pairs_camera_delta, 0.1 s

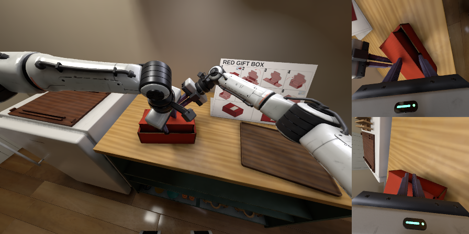R -14 -44 609, -71 48 52, 71 54 45, 13. L -26 24 478, 5 37 93, -47 83 -31, 59. Base. Head 0 43. Camera 457, 0 -73 -69

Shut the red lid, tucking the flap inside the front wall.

R: position x=+0 y=+3 z=+3 rotation rx=-0.1 ry=+0.2 rz=-0.1 grip=+1 | L: position x=-28 y=+1 z=+9 rotation rx=-6.7 ry=-0.6 rz=+1.0 grip=-2 | base forward=+0 left=+0 turn_left=+0.0
